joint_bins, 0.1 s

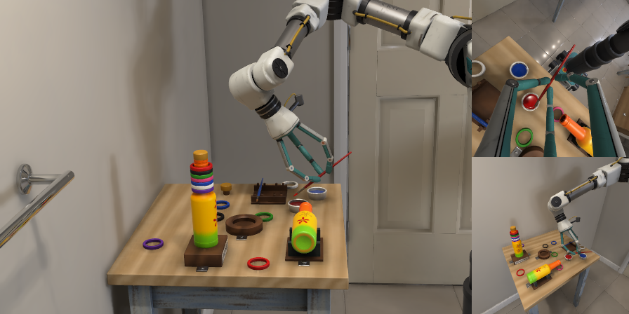R joints 121 26 -121 108 134 -88 -42, 413 -132 98, -56 -18 -81, -30 95 0, 15, tips 0 -6 199, 16 8 199, -16 8 199. Torso joints 254. Camera 337 1419 636, 17 -94 -30, -98 -17 -5

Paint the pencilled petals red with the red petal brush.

126 119 133 126 123 121 118 0 128 128 128 128 128 128 128 128 128 128
